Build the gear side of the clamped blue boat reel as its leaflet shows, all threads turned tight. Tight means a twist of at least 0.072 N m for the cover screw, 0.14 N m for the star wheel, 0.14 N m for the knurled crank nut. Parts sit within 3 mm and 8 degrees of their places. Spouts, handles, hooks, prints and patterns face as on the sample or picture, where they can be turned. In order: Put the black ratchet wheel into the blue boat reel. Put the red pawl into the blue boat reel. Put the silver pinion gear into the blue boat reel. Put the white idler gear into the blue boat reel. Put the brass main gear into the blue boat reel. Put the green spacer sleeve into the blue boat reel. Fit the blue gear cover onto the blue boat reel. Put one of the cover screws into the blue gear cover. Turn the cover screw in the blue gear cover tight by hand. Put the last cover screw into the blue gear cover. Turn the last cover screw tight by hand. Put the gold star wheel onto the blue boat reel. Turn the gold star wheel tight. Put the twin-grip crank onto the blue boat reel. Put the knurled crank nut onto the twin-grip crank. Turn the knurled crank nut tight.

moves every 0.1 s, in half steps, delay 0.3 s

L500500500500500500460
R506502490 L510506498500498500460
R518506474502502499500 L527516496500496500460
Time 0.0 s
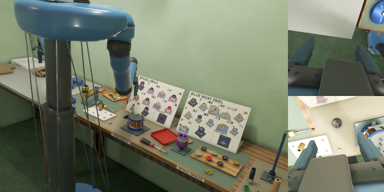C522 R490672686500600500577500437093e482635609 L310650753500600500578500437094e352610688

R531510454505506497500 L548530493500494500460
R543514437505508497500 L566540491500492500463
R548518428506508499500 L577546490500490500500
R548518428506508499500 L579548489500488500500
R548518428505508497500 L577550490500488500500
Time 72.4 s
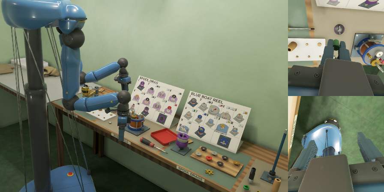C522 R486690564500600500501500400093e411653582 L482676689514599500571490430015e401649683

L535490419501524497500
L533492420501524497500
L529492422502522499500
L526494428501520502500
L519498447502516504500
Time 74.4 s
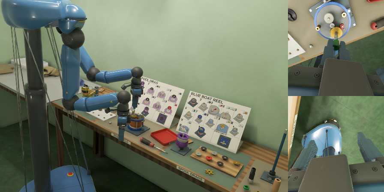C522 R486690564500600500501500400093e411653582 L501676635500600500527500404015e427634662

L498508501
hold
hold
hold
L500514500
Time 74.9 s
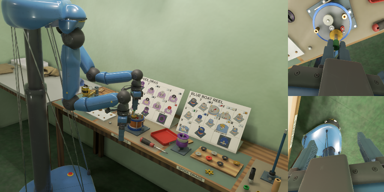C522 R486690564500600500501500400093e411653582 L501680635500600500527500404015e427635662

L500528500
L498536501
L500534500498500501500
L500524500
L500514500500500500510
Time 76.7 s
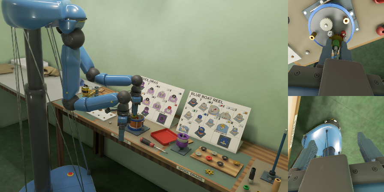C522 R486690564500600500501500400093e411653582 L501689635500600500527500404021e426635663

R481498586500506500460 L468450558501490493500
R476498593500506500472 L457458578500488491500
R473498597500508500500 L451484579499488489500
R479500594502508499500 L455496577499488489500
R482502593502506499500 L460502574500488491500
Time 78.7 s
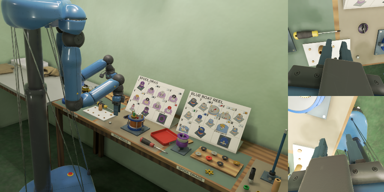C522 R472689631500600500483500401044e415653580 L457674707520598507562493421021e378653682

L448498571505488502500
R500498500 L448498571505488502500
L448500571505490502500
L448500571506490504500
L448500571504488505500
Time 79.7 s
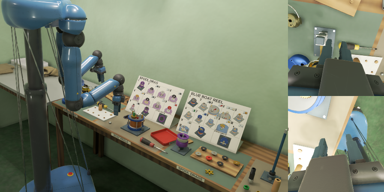C522 R473689631500600500483500401044e415653580 L427675746514598517577501436021e375653680

L430522525495490504500
L436524515494492505500
L450522506494494505500
L461518501495494504500
L452520501494494505500
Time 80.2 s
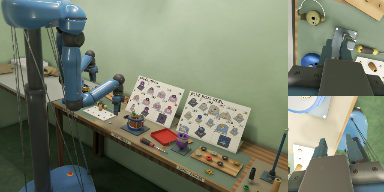C522 R472689631500600500483500401044e415653581 L408680757509598516583502444021e375653680

L436526500490494507500
L428528497487492506500
L429526496487494506500
L438520496489496505500
L452514496490496502500
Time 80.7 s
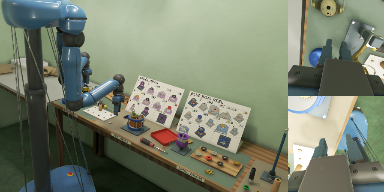C522 R473689631500600500483500401044e415653581 L395685758504599510585502448021e375653679

L474508497
hold
L500498500499500503500
L500498500
L500500500500500500500
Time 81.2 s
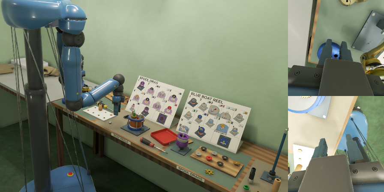C522 R472689631500600500483500401044e415653581 L380691757501600500588499452021e376653680

B500500501
B498503507
B493508520
B487515534
B483521546
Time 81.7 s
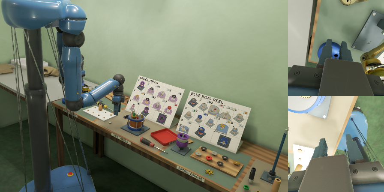C522 R472689631500600500484500401044e415653581 L380690757500600500588500452021e376653680

B479526557
B476529565
B474531569
B473531570
B474529570
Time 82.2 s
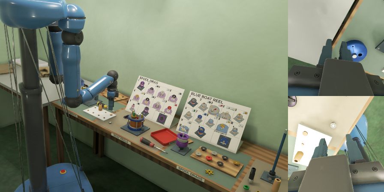C522 R458689653500600500500500400044e411653592 L345690762500600500594500467021e357653684

B475528566
B478525560
B482522550
B487517539
B491511525
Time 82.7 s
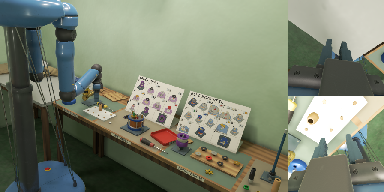C522 R429689680500600500524500403044e398653611 L294691758500600500600500491021e321653686

B496504511
hold
hold
hold
hold
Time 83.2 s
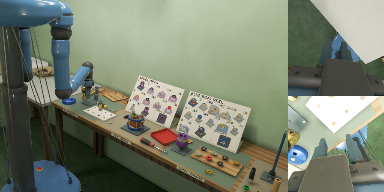C522 R412688691500600500537499407044e390653618 L268691751501600500600499504021e304653683

hold
hold
hold
hold
hold
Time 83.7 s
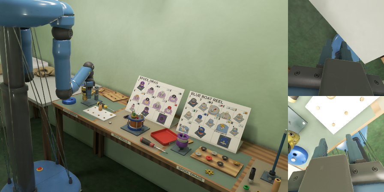C522 R413689691500600500536500407044e390653618 L269691751500600500600500504021e305653683

R485498514500504500500
R464498531500510500500
R443496547500514500500
R429496560500518500500
R422496568500522500500
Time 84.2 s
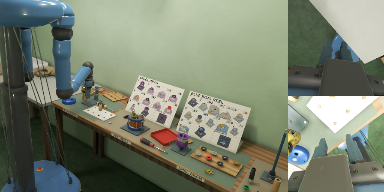C522 R411688693500600500534500406044e390653619 L269690751500600500600500504021e305653683

R418494570501522502500
R418494570501522502500
R418494570500522500500
R418494570500522500500
R420498569501522502500
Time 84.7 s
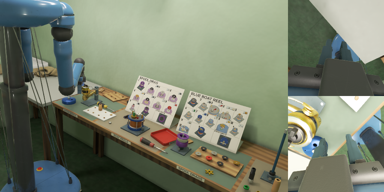C522 R390687711500600499516499401044e390652632 L269690751500600500600500504021e305653683

R426516564501524502500
R437538554503526501500
R460560537503524501500
R480574518501520502500
R494566505501516502500
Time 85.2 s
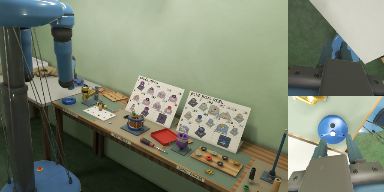C522 R369689729500600499494499400044e384646652 L269691751500600500600500504021e305653683

R500548500503510501500
R502524499502506499500
R500508500500502500500
R500500500
hold
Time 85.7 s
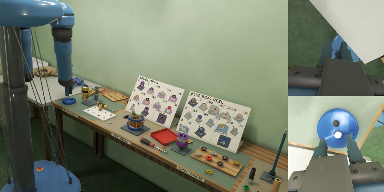C522 R365705733500600500479500402044e382645655 L269690751500600500600500504021e305653683

R502500499500500500480
R502510495
R504518489
R503520492
R501520497
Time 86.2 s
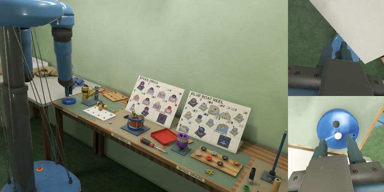C522 R365706733500600500478500402044e382645655 L269690751500600500600500504021e305653683

R500518500
R500516500
R500510500
hold
hold
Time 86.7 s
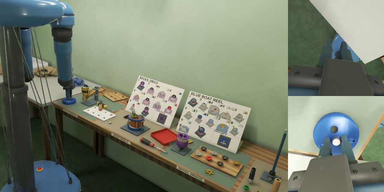C522 R365711732500600500478500402024e382645654 L269690751500600500600500504021e305653683

R500498500500500500475
hold
hold
hold
hold
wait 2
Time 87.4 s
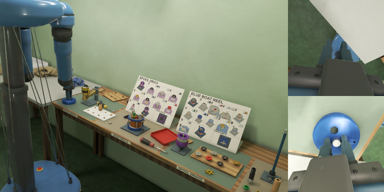C522 R365712732500600500478500402024e382645654 L269690751500600500600500504021e305653683

hold
R499486498
R499470498
R500448500
R502428499
R502418499
R500416500502500499500
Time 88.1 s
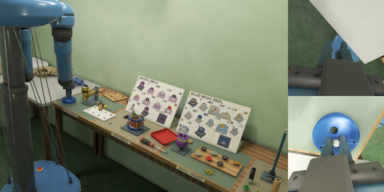C522 R365710732500600500478500402017e382645654 L269691751500600500600500504021e305653683

R501418502503500501500
R504430498505500502500
R507456492508504503500
R512478483510508502500
R520490462511516504500
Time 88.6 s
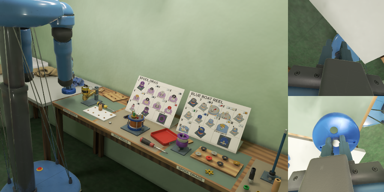C522 R365687732500600501478501402017e382645655 L269690751500600500600500504021e305653683

R526494443511522504500
R523498447508520503500
R518498458505518502500
R520498459503518501500
R530500452504522503500
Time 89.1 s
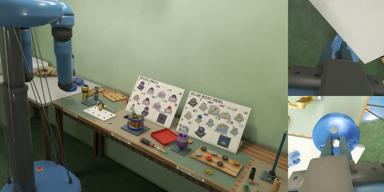C522 R370681724498599511467510406017e385649643 L269691751500600500600500504021e305653683

R544500444504526503500
R558498439504528503500
R565498447501526502500
R566500457500522500500
R552500473499516498500
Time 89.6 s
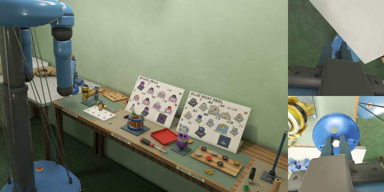C522 R378680710498599516448513415017e389652627 L269691751500600500600500504021e305653683

R539500484499512498500
R548500484499514498500
R566500480500518500500
R580498482500524500500
R586498486498526501500
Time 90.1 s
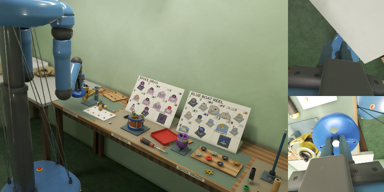C522 R392680700500599517434513426017e390653616 L269690751500600500600500504021e305653683

R590500493496528502500
R589500502496528502500
R588500509496528502500
R588500513496530502500
R588500513496530502500
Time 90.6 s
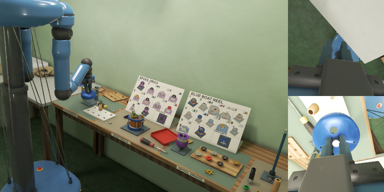C522 R415680695502599515418511444017e389653616 L269690751500600500600500504021e305653683

R588500513496530502500
R588498513496530502500
R588498513496530502500
R587500512496530502500
R587498512496530502500
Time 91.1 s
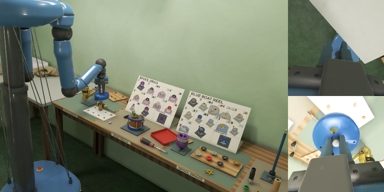C522 R439681698503599511405507468017e397652629 L269690751500600500600500504021e305653683

R586494512496528500500
R583492511496526500500
R578486510495524503500
R570480507495520504500
R557474504495516504500
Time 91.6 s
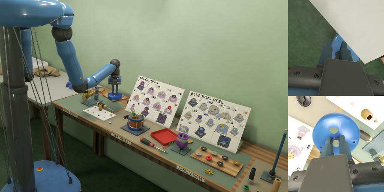C522 R464681701503600506400503496017e411648641 L269690751500600500600500504021e305653683

R543474502495510503500
R522482500496504502500
hold
hold
R498498501
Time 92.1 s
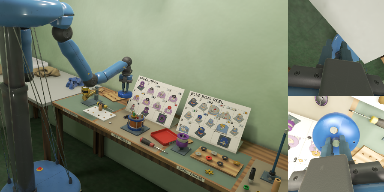C522 R481676702500600501401500514017e425640650 L269690751500600500600500504021e305653683

hold
hold
B500500499
B501500496
B501500495
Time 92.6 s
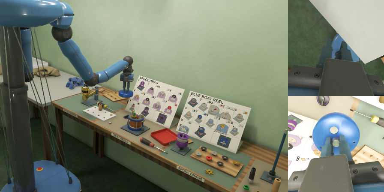C522 R482675702500600500401500514017e426639651 L269690751500600500600500504021e305653683

hold
B500500498
B500500497
B501500496
B501499495
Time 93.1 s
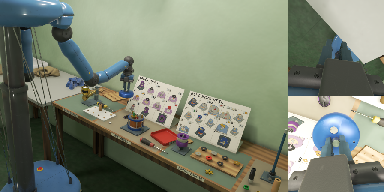C522 R483675701500600500401500515017e426639650 L270690752500600500600500503021e305653683

B501499493
B501500491
B502500490
B502499489
B502499488
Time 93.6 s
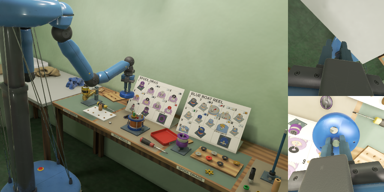C522 R485675698500600500401500517017e427639649 L273690754500600500600500500021e307653684

B502499487
B503499486
B503499485
B503499485
B503499484
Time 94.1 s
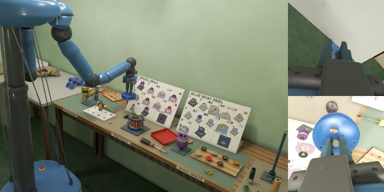C522 R488675693500600500402500521017e428639645 L279690757500600500600500496021e310653686

B503499483
B503499483
B503499483
B503499483
B503499483
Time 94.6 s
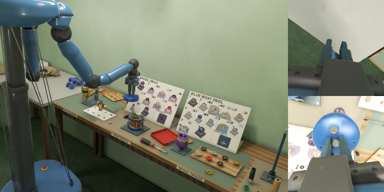C522 R493675683500600500404500528017e430639640 L289690761500600500599500490021e314653688

B503499483
B502499483
B502499484
B503499485
B503500485
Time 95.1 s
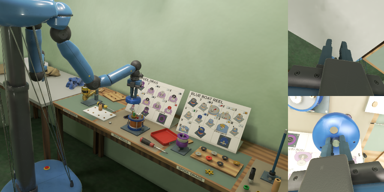C522 R498675674500600500406500534017e432639635 L299690765500600500599500483021e319653691

B502500486
B502499487
B503499488
B502499489
B501499490
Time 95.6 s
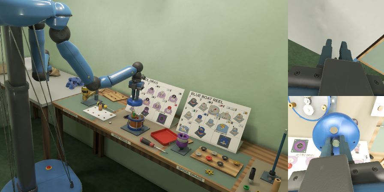C522 R500675666500600500408500539017e432639630 L307690767500600500598500478021e324653692

B501500491
B502500493
B501500494
B501500496
B501500497
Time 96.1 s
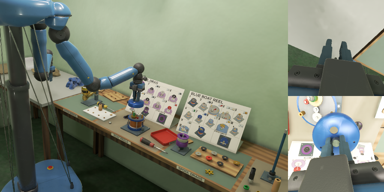C522 R503675659500600500410500543017e433639627 L314690769500600500596500474021e327653693

hold
hold
hold
hold
hold
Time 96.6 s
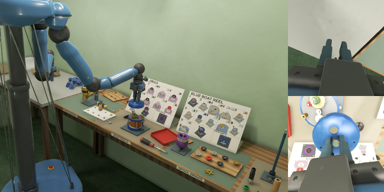C522 R503675657500600500410500544017e433639626 L316690770500600500596500472021e328653694

hold
hold
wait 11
R514492491501502497500
R531486481502504495500
R546482471502506495500
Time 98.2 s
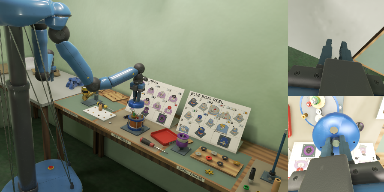C522 R503675657500600500410500544017e433639626 L316690770500600500596500472021e328653694

R555480463501508493500
R558480459502508495500
R553486457501510497500
R549488454500510500500
R545492454501510502500
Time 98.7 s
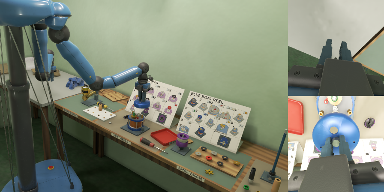C522 R514671650505600501413503549017e438636624 L316690770500600500596500472021e328653694

R543494455499510503500
R538498455498510505500
R530498461498510505500
R522498472497508504500
R513498485
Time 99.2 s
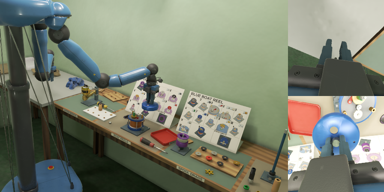C522 R526669639503600501417502556017e449630620 L316690770500600500596500472021e328653694

hold
hold
hold
R498498501
R497500508 B500499498
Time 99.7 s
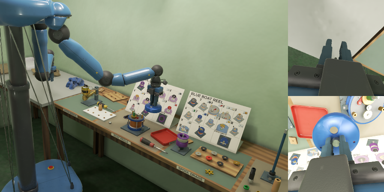C522 R531669632500600500420500561017e454625618 L316690770500600500596500472021e328653694

R492500521500498500500 B501496495
R489500532500496500500 B501493492
R488500541501494502500 B502491489
R485500547501494502500 B502489486
R483498557500494500500 B502487484
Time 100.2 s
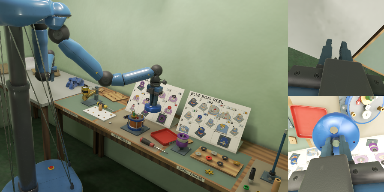C522 R531669633501600500420501561017e454625618 L318691769500600500596500471021e329653693

R481500562500494500500 B502486483
R479498563500494500500 B503486483
R479498563502494499500 B503486483
R481498562502492499500 B502487483
R483498557500492500500 B502488484
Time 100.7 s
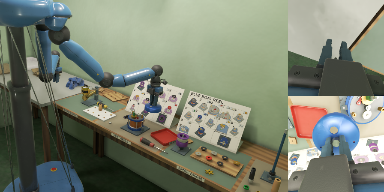C522 R531669633500600500420500560017e455626614 L329690766500600500594500467021e337653689

R483498548 B502489487
R487498537500496500500 B501491489
R491498528 B501494492
R494496516 B501497496
R496496511 B500499499
